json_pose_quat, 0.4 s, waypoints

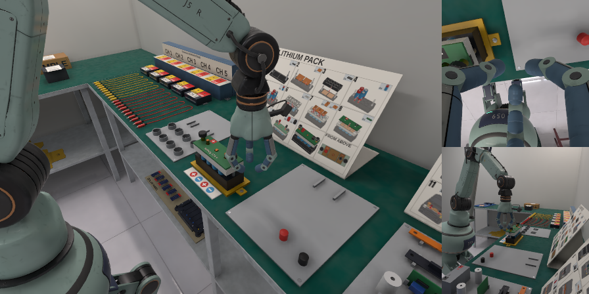R 392 -162 124, 0 0 -100, -66 -75 0, 27, tips 0 -22 146, 18 10 146, -19 11 146. Base. Camera 73 -491 490, 48 67 -57, 79 -62 -5
{"arm": {"position": [0.392, -0.162, 0.124], "rotation": [0.001, -0.936, 0.351, 0.001], "gripper": 0.027, "thumb": [0.000, -0.022, 0.146], "index": [0.018, 0.010, 0.146], "middle": [-0.019, 0.011, 0.146]}, "base": [0.000, 0.000, 0.000]}

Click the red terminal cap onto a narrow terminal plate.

{"arm": {"position": [0.383, -0.231, 0.096], "rotation": [0.000, -1.000, -0.023, 0.002], "gripper": 0.028, "thumb": [0.000, -0.022, 0.147], "index": [0.019, 0.011, 0.147], "middle": [-0.020, 0.011, 0.147]}}
